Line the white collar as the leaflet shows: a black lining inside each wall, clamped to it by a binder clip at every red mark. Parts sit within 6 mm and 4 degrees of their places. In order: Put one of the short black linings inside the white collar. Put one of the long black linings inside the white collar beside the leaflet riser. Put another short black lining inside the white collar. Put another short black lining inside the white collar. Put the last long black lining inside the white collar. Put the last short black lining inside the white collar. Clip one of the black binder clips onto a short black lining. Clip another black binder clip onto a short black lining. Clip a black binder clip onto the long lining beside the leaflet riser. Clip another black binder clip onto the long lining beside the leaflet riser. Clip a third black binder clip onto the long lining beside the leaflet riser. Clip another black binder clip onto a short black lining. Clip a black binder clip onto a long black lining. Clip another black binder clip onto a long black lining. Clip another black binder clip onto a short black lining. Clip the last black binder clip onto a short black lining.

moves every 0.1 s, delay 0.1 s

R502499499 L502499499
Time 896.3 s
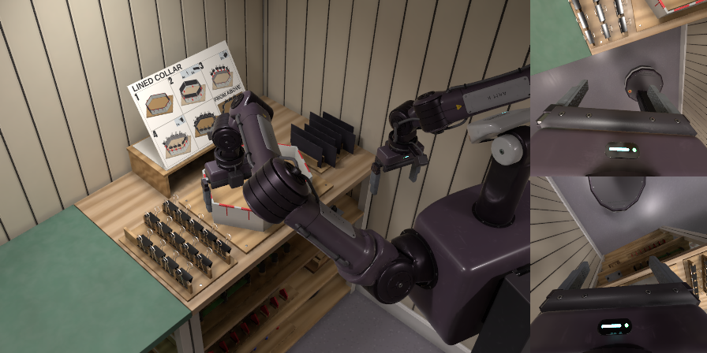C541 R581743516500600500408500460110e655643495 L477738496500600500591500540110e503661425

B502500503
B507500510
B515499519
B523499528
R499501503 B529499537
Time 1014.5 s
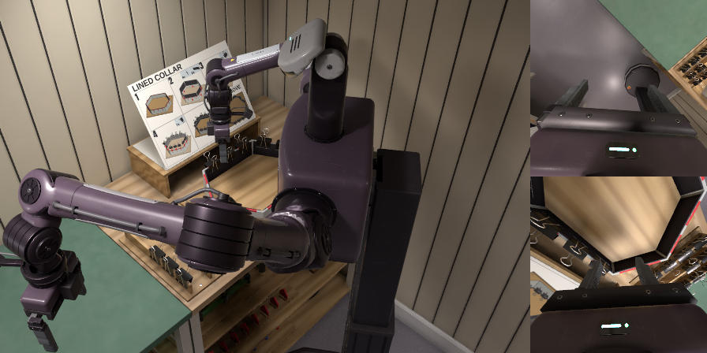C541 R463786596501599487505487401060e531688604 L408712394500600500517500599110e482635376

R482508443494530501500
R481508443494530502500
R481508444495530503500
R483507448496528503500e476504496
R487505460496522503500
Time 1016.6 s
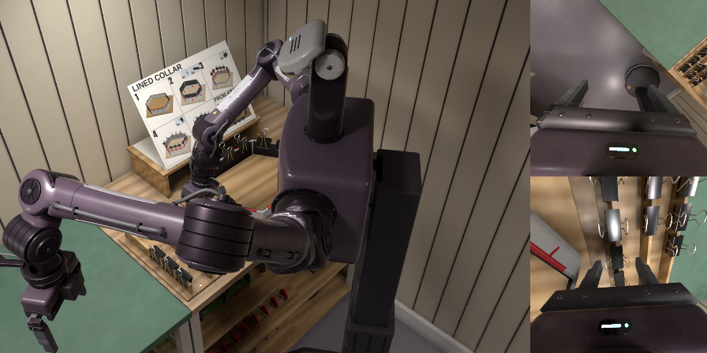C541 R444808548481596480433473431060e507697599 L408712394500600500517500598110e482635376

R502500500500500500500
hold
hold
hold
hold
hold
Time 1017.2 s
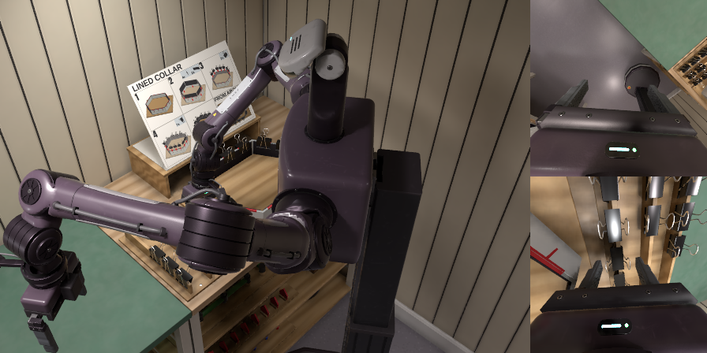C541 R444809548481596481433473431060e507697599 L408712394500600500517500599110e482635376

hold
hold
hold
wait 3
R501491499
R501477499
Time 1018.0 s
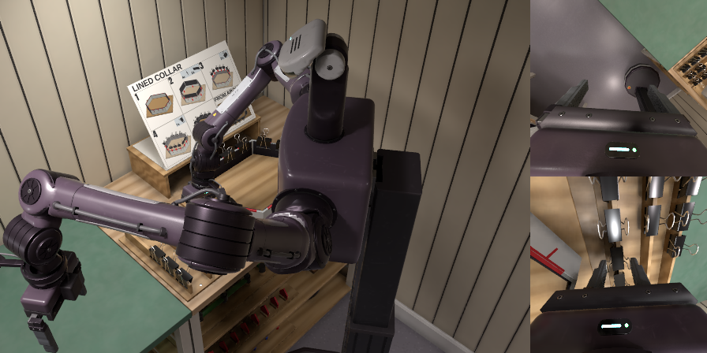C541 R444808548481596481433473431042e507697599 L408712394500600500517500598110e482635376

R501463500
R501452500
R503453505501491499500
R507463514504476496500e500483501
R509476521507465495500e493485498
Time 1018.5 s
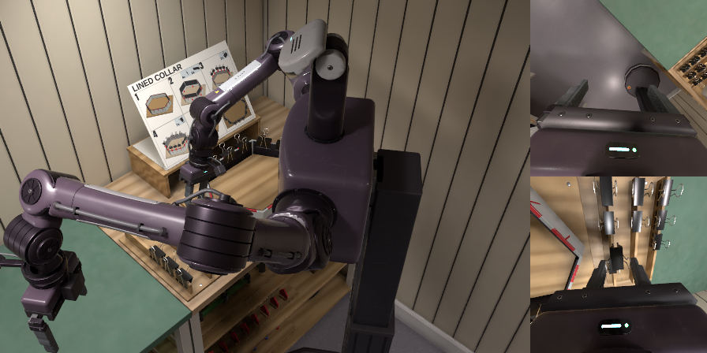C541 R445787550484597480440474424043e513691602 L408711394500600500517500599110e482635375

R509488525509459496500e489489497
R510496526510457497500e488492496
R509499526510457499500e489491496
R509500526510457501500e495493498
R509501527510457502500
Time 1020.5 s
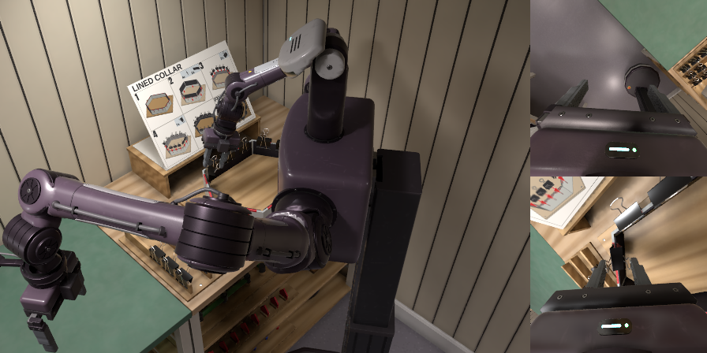C541 R456790592470595492592531526043e543690604 L408712394500600500517500598110e482635376

R501500499
R500503499
R499504499
R497502499
R495499498501500497500
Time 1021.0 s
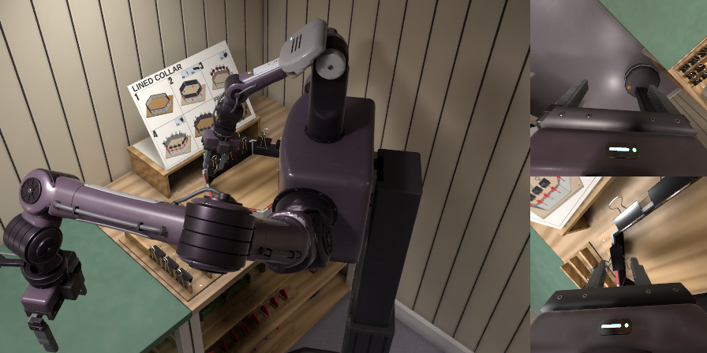C541 R455791592471595492592530526043e542690604 L408712394500600500517500599110e482635376

R493497496502500493500
R490496495503500489500
R487497495504500486500
R488498496504500489500
R493498497502500496500
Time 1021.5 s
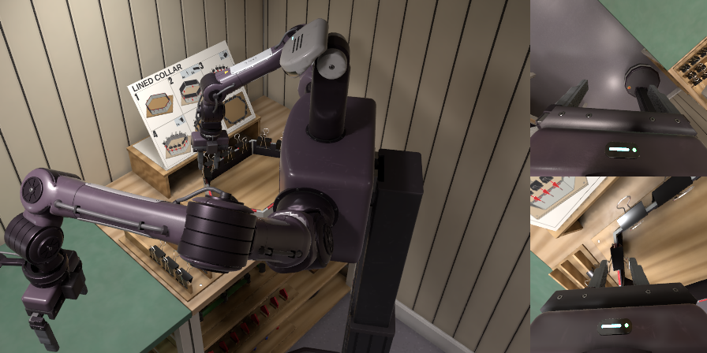C541 R451790590491600497596510527038e525687604 L408711394500600500517500598110e482635376

hold
hold
hold
R493503497502500493500
R488507496505500483500
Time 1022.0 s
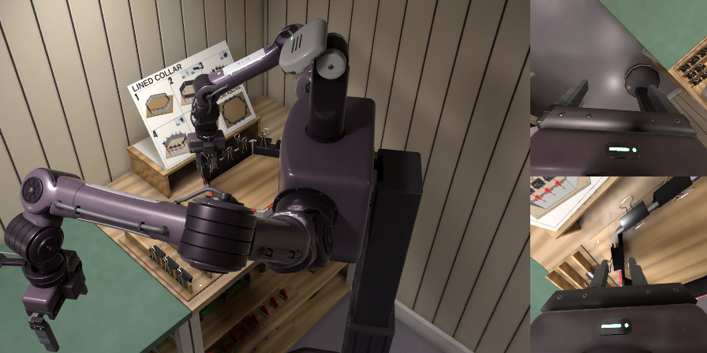C541 R450791590495600498596506527037e520687603 L408711394500600500517500598110e482635375

R488511495506500479500
R491513496506500480500
R493509496505500487500
R493502496502500495524
R493499496500500501500
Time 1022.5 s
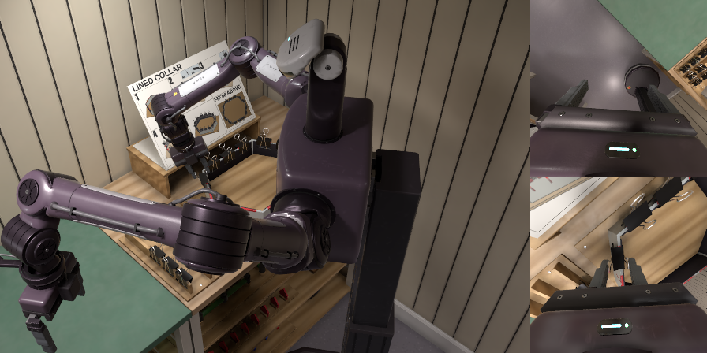C541 R446796589530595508591469526035e489689590 L407712394500600500517500598110e482635376

hold
R495499497
hold
hold
hold
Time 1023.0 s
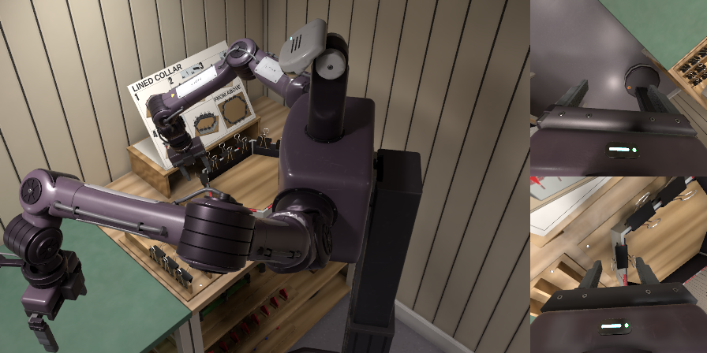C541 R445796588529595508592470526062e486690588 L408712394500600500517500599110e482635376

R502498500
R503496500
R500485499
R495474497500502500500
R493471493500511500500e495487496
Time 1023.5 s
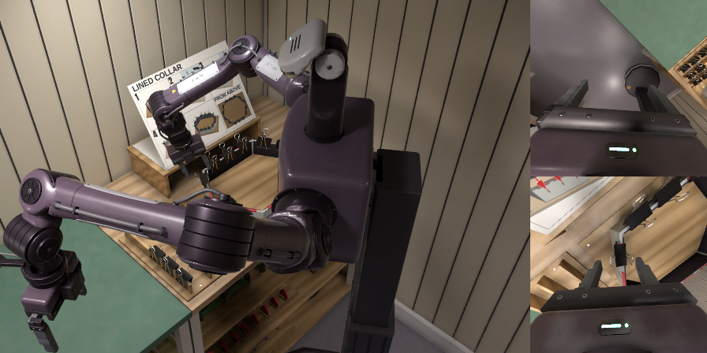C541 R444792588528596508592471526061e488688589 L408711394500600500517500599110e482635375

R494476488500523500500e493485494
R497486486500533500500e494492494
R498496484500540500500e499498500
R499502484500542500500e503505503
R499505484500542500500e507508507
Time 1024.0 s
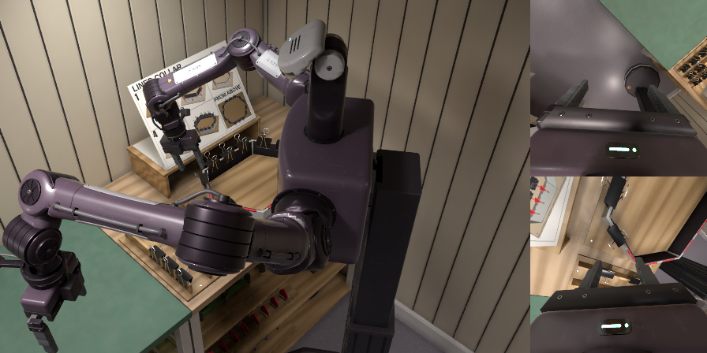C541 R441784581528596492592471472061e488682589 L408711394500600500517500599110e482635375

R500506485500543500500e513512511
R499505485500543501500e518511512
R498506485500543501500
R498505485500543500500
R498506485500543500500
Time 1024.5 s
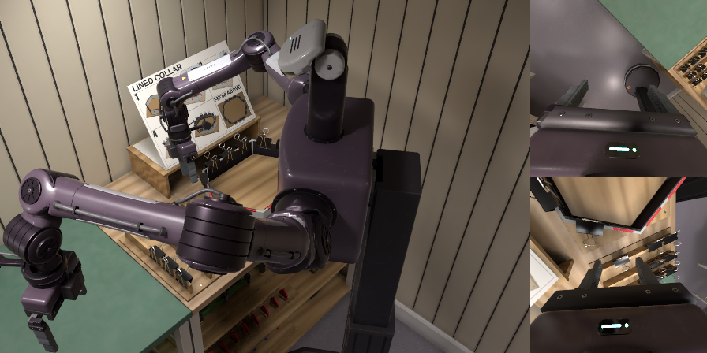C541 R439787573513596475542472414061e497688595 L408711394500600500517500598110e482635375

R497506486500543501500
R497505487500543501500
R498505488500542500500
R498505488500541500500
R498505489500539500500
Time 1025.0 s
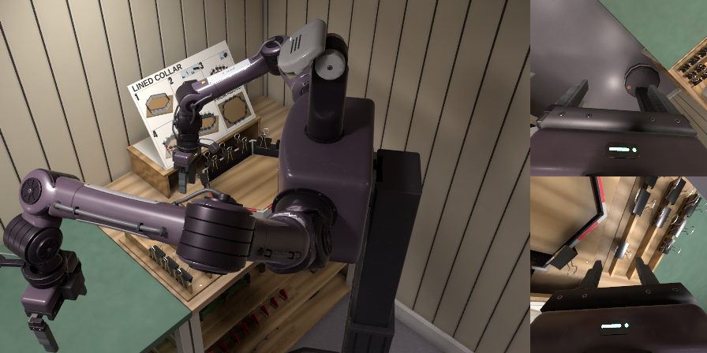C541 R437791566491596474466473410061e510694600 L408712394500600500517500598110e482635376

R498503491500530500500
R499502494499520501500
R500501497499510501500
hold
hold
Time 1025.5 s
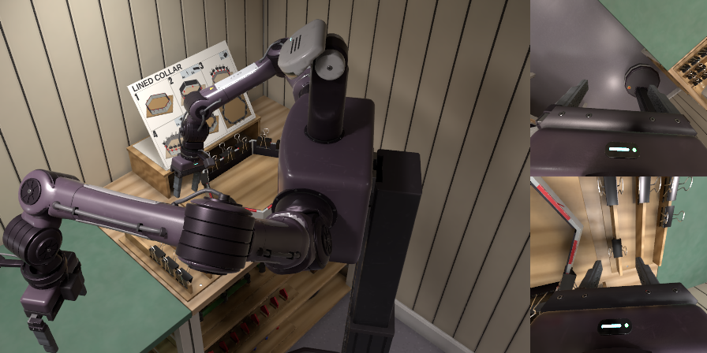C541 R436792562480596480433472432061e514696601 L408712394500600500517500598110e482635376

R502499500
R501501500
R499510497
R498520495e486505495
R496526495
R495526494501500500500
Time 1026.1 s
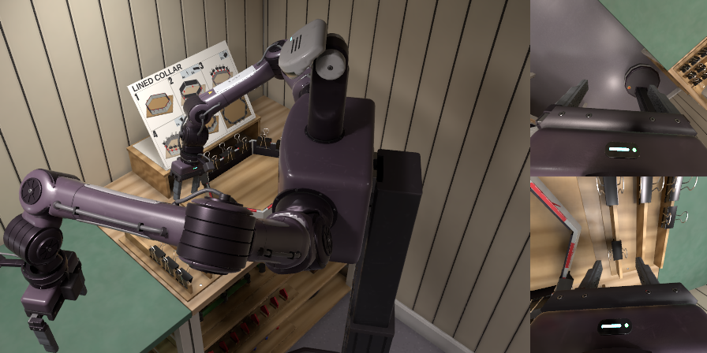C541 R436797561481596480433472431061e512697600 L408711394500600500517500599110e482635376

R497524494
R498519496500500500462
R499510498
hold
hold
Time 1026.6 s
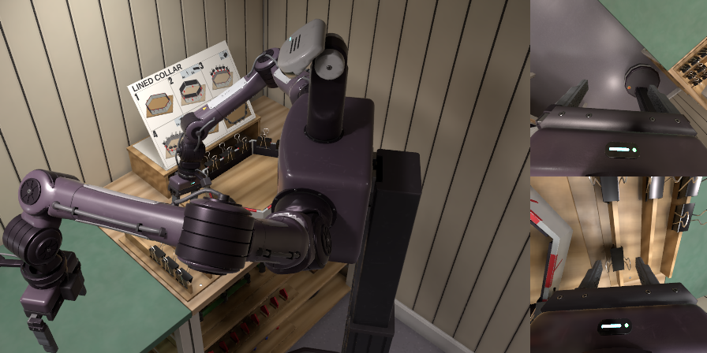C541 R433809559481596480433473431061e506702597 L408712394500600500517500598110e482635375

hold
hold
hold
hold
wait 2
R501497500
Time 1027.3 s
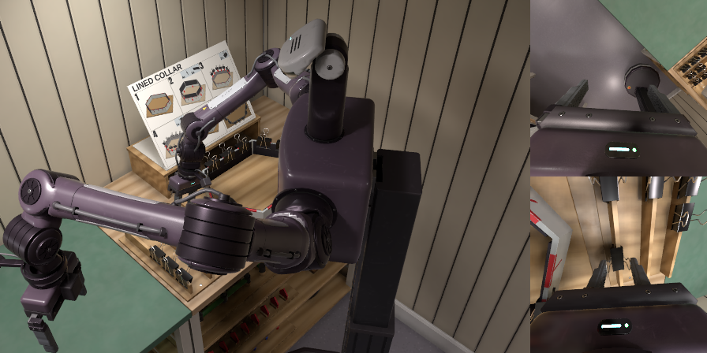C541 R433809559481596480433473431042e506702597 L408712394500600500517500598110e482635375

R501484500
R501469500
R501457500
R504452500501497500500e506481505
R509458503503483498500
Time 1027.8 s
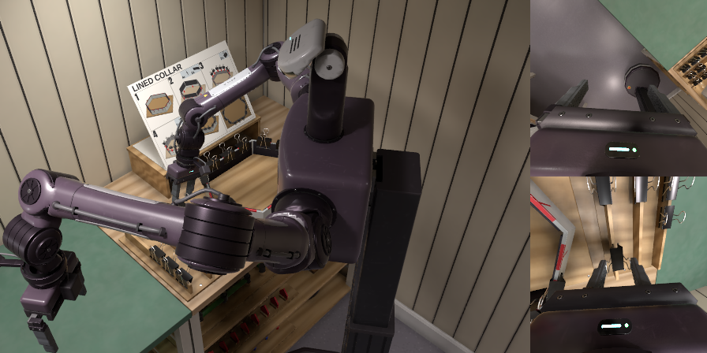C541 R433794559481596480433473431043e509698600 L408712394500600500517500599110e482635375

R515469506506469496500
R518482508508461495500
R519492509509458496500
R519498510510457498500
R518500510510457499500e492493497
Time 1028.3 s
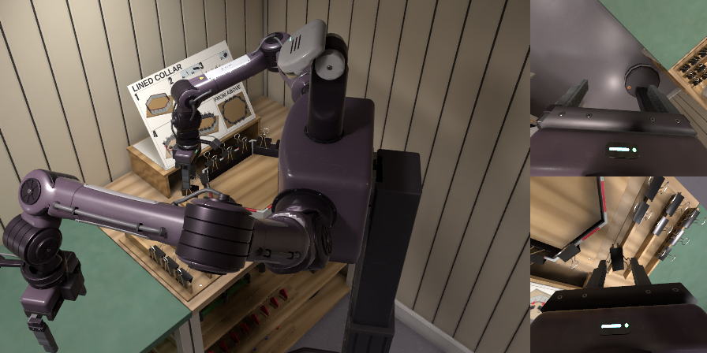C541 R440782563496599485480485403044e508691600 L408712394500600500517500599110e482635376

R518500510510457501500e497493500
R517500511510458503500e504495501
R516500511509458505500
R515500509507457506500
R515502509507458507500
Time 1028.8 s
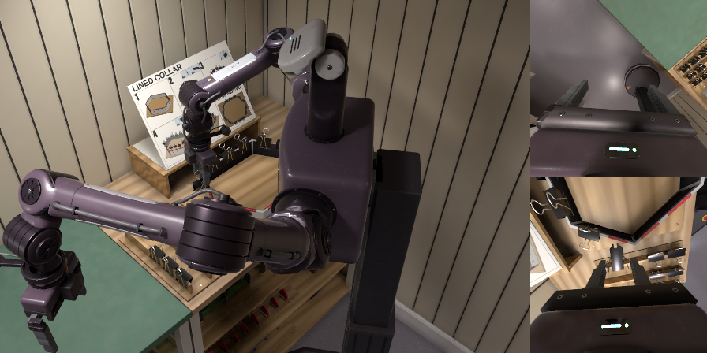C541 R450782569496600504565506424044e511688601 L408712394500600500517500598110e482635375

R514501509506458508500
R514501507504458508500
R514501506502458509500
R514503506501458510500
R513506505500462509500
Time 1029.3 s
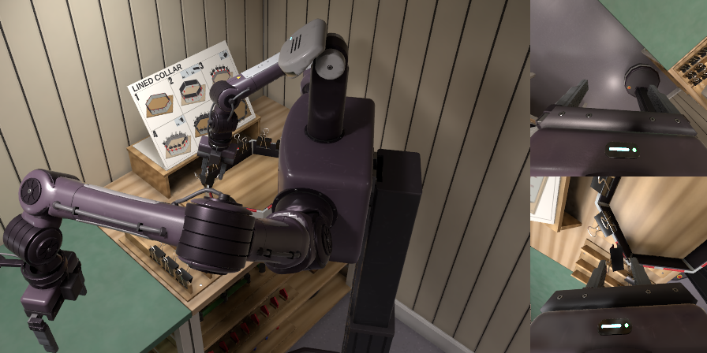C541 R458784573477597501597523495044e533689604 L408712394500600500517500598110e482635376

R509512502499475506500
R504516501499488503500
R501511500500495501500
hold
hold
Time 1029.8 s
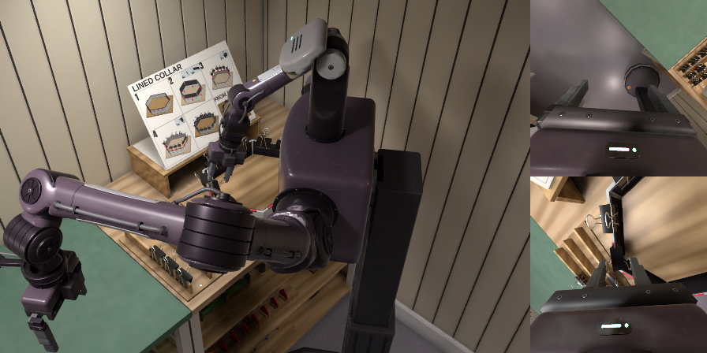C541 R460790574471595492592530526044e544690604 L408712394500600500517500599110e482635376

hold
R501501500
R500504500
R498504499
R496501498500500499500
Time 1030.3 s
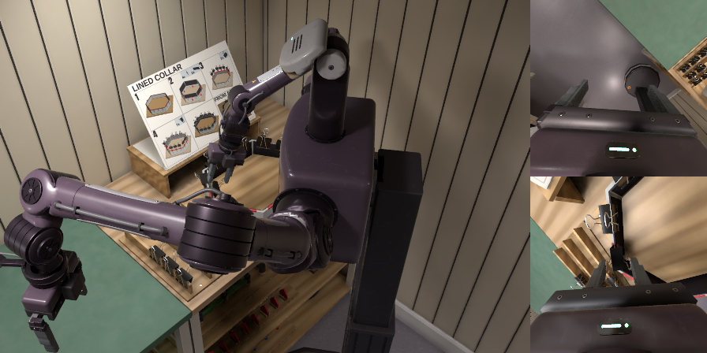C541 R460791574471595492592531526044e543690604 L408711394500600500517500599110e482635376

R494499497501500495500
R491497496503500491500
R488497495504500488500e451498500
R487497495504500487500e448495496
R490497497503500492500
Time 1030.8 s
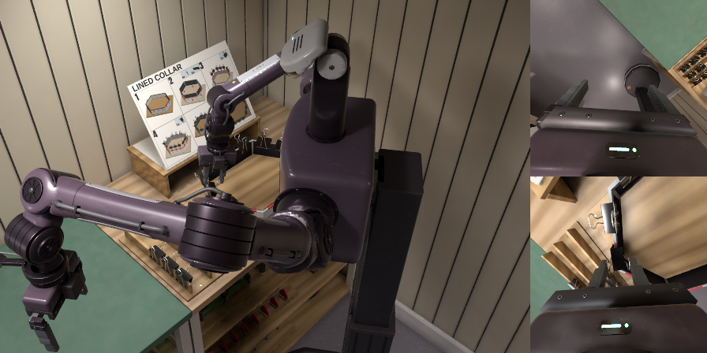C541 R457790573488599496596513527039e528690604 L408711394500600500517500598110e482635376

hold
hold
hold
R495503498502500493500
R489507497505500484500
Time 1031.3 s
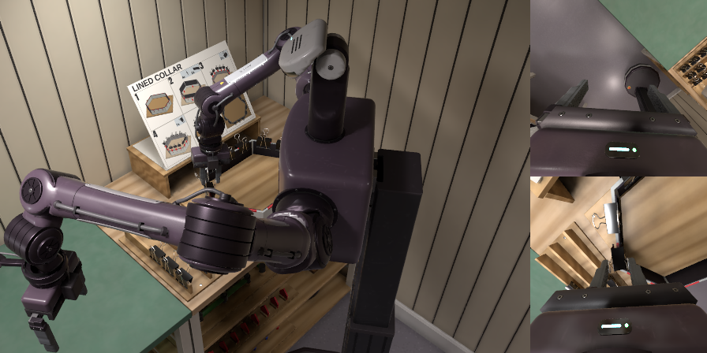C541 R455790573495600498596505527037e520689603 L408711394500600500517500598110e482635376

R488512496506500480500
R491514495506500480500e436504467
R493509496505500487500e454501472
R492501497502500495523e475498482
R493499498500500501500
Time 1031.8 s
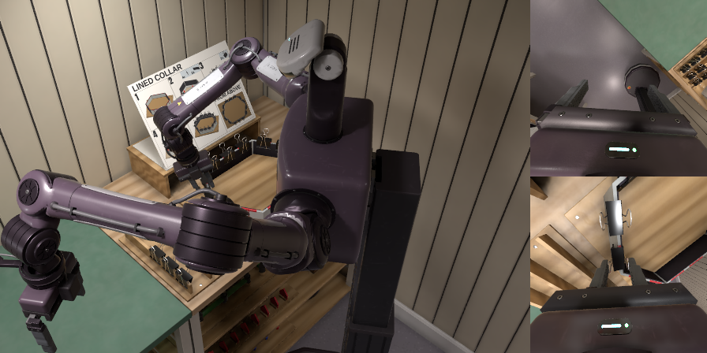C541 R451796572530595508592469526035e489690590 L407712394500600500517500598110e482635376

R494499498
hold
hold
hold
R500499499
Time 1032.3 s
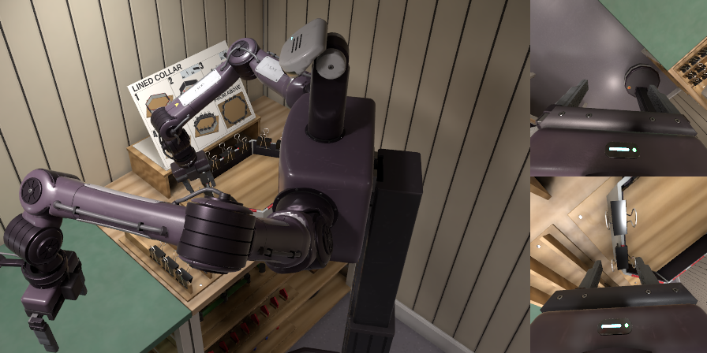C541 R449796571529595508592470526061e487689588 L408712394500600500517500599110e482635376

R502498500
R504496500
R500485499e499487499
R494474497500499501500e496481496
R485473491498492505500e500483500
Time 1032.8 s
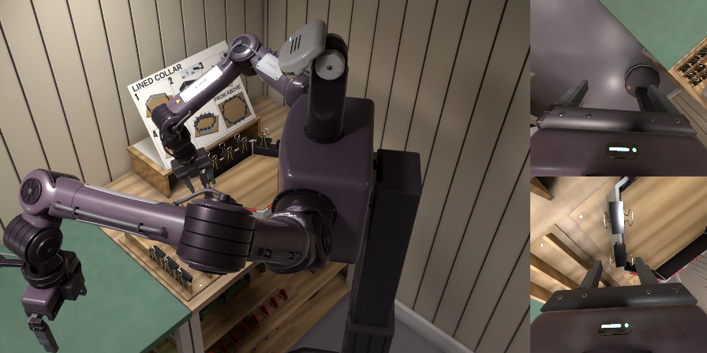C541 R450793571528596508592471526060e488687589 L408712394500600500517500599110e482635375

R480479484496484511500e504488502
R476494477492476516500e510496507
R473508471487469520500e514509510
R472514469484467520500e514511510
R475515470483468518500
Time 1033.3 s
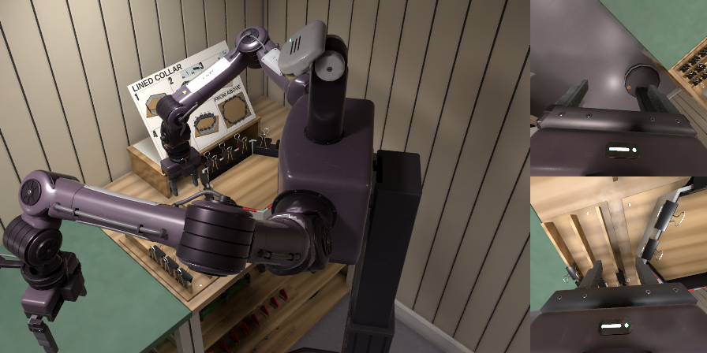C541 R436787559499600498576502564060e493683592 L408711394500600500517500599110e482635376

R482511475486475513500
R488507482489483508500
R494503491494491504500
hold
R501499500499500501500
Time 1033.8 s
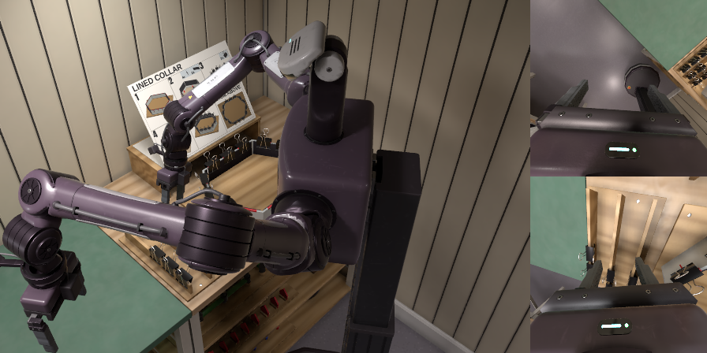C541 R428792549487596477548527584060e496687594 L408712394500600500517500599110e482635376

hold
hold
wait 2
R501500500
R501500500
hold
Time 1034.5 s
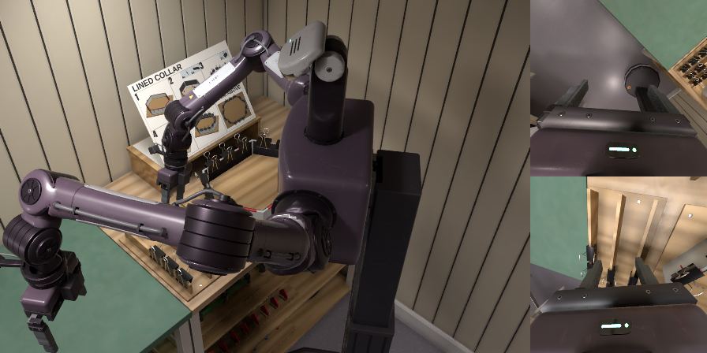C541 R428792549486596476548528583060e496687595 L408712394500600500517500599110e482635376

hold
B498504496
B492514484
B485527468
B480539455
B477546448
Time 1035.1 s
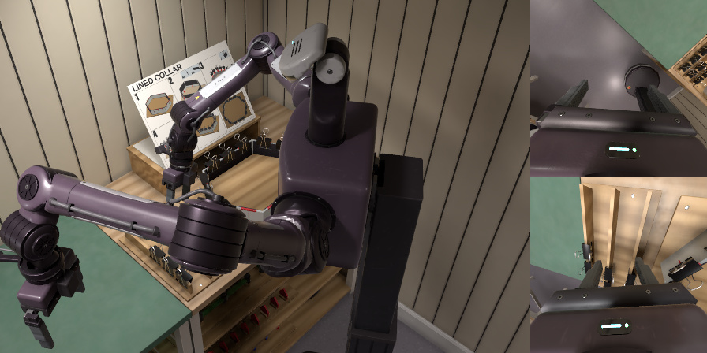C541 R434793550485596476552528581060e505687590 L406711396500600500522500597110e480635372

B476547447
R499500499 B478542451
B483532462
B490519477
hold
